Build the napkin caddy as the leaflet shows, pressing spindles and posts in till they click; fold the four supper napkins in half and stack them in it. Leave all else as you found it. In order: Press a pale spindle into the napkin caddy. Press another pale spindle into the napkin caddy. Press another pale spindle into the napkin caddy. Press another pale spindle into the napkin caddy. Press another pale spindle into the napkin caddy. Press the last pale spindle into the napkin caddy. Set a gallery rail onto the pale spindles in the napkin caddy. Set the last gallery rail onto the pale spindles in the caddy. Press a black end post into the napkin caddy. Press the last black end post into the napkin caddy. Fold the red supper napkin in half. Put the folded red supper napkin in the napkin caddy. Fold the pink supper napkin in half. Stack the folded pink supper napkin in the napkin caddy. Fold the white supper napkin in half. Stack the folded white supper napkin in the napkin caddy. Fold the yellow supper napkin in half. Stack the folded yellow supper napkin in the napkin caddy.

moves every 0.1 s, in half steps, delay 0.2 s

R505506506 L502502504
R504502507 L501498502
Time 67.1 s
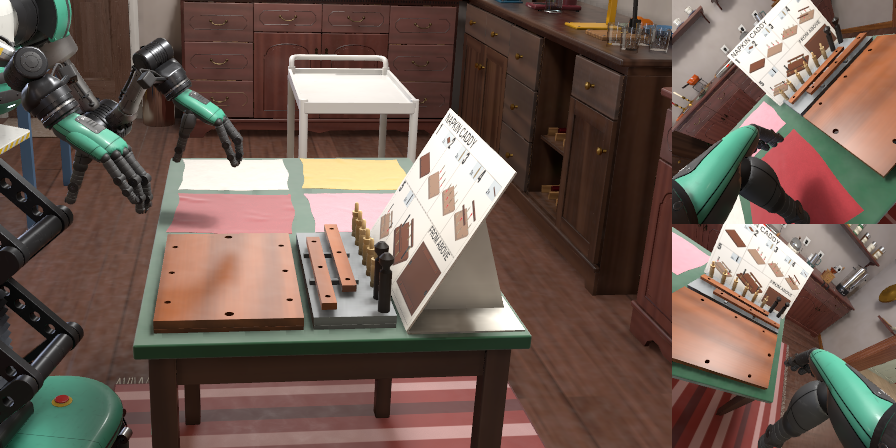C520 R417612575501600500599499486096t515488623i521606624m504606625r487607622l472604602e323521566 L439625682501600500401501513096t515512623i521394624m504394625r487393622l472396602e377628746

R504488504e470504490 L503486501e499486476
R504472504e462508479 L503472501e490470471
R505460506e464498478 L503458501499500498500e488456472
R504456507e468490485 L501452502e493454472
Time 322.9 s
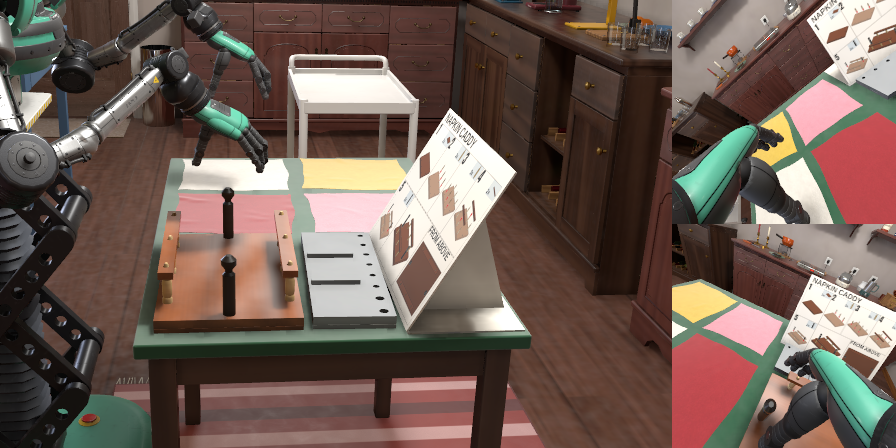C520 R454618653497596529599500511096t515488623i521605624m504605625r488604622l472602604e391601569 L450604734500600500401500489096t515512623i521394624m504394625r487393622l472396602e361597758

R500506536491502500500t500513501i500488500m500489500r500489500l500492502 L504534494493504499500t500487500i500513500m500512500r500512500
R498508548488504499500i500490500m500488500r500488500 L504544494491504500500t500488500i500511500m500512500r500512500l501505502
R498508557488504499500t500508499i500496500m500489500r500489500l500495500e521512550 L503552492491504500500t500488500i500511500m500512500r500512500l501507503
R499508564487504500500t500509500i500495500m500495500r500495500l500497500e524510555 L502558490493504499500t500493500i500505500m500510500r500505500l500512503
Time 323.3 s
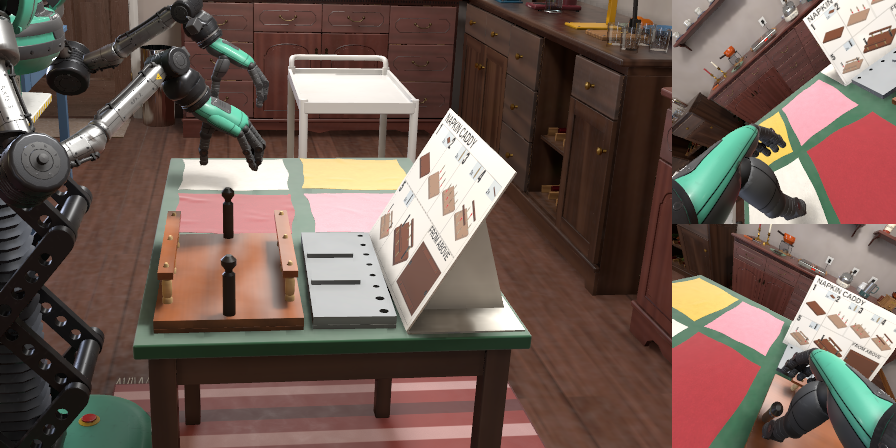C520 R453618659497597525599500510071t515502625i521587625m504589625r488591622l473587609e394602574 L449609733500600497400500491075t515498624i521409625m504408625r488407622l472404606e358598757

R499514564486504498500t500502500i500500499m500499500r500496500 L502560490493504499500t500494500i500504500m500505500r500505500l500510502
R497522560486504498500t501508500i500493500m500496500l500499500 L504558491493504499500m500501500l500506500
R498536550488504499500t501500500i500498500m500499500 L503560492t500488499i500507499m500502499r500503500
R499550538493502499500t500503500 L501562493497502499500t500499500i500501500m500501500
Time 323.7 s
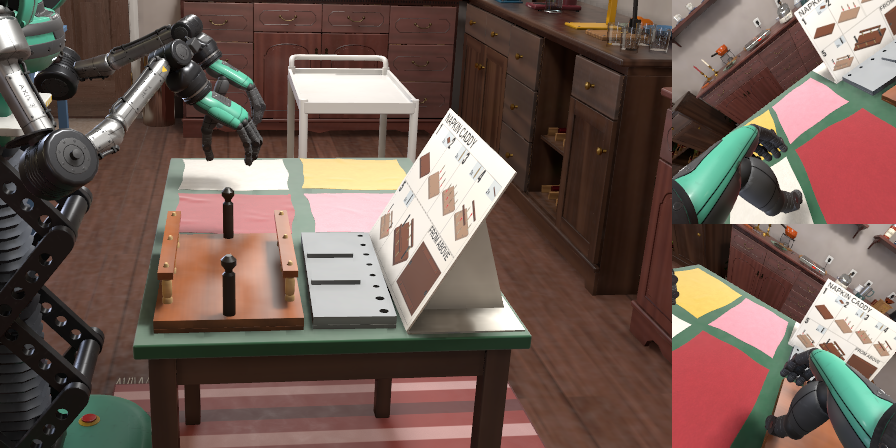C520 R452620672499599515600500507058t515509625i521583625m504582625r488582622l473584609e400604588 L449620730500600492400500494056t515488624i521417625m504418625r488417622l473416610e352601754

R500558522t500501500i500501500 L502560495t500492500i500505500m500504500
R501564511 L504560496t500505500i500499500m500500501
R503566505 L504560494t500504500
R502566504 L502562495i500498500
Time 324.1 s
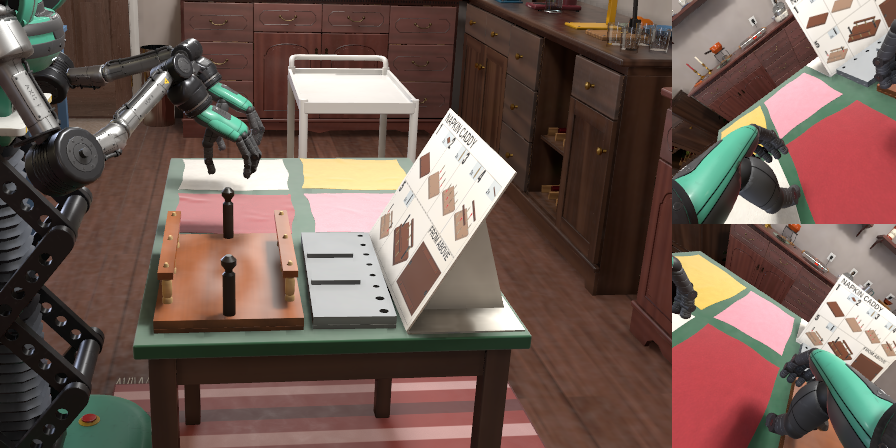C520 R451630678499599510600501505053t515512625i521580625m504580625r488581622l473583609e400605596 L449632729501599490400500496045t515481624i521422625m504421625r488419622l473417609e348602751

R504566503e481506485 L503562496
R504564503 L503560496
R502558504 L503554496
R502550504 L501548497
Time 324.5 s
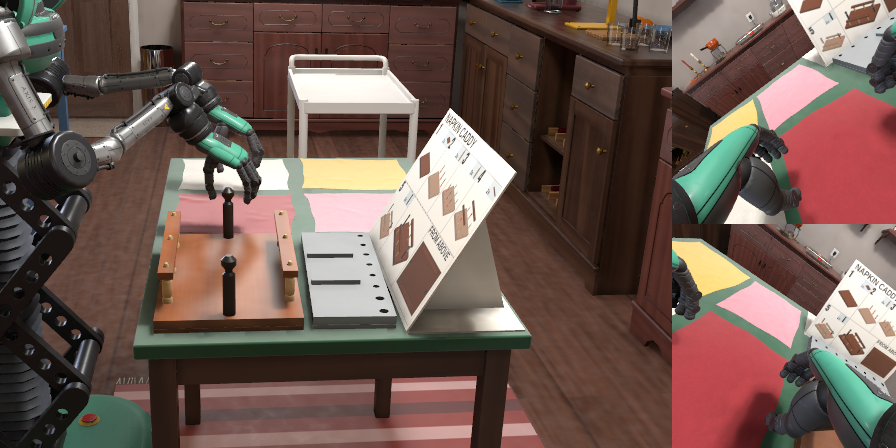C520 R451644679499599510600501505053t515513625i521580625m504581625r488581622l473583609e397607595 L449645728500599490400500495052t515486624i521420625m504420626r488419622l473417609e346604748

R504538503 L502536499
R504526503 L504524500
L504512500
hold
